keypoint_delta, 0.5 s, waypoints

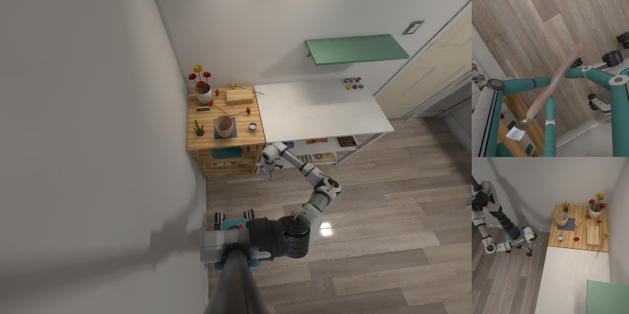R 250 1149 376, 17 97 -16, -80 3 -60, 30, tips 0 -5 198, 25 15 199, -26 14 200. Base. Camera 1856, 0 91 42, 100 0 0

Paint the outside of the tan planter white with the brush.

R498443496504499498514500500t500518493i498487498m501486498 B500500500
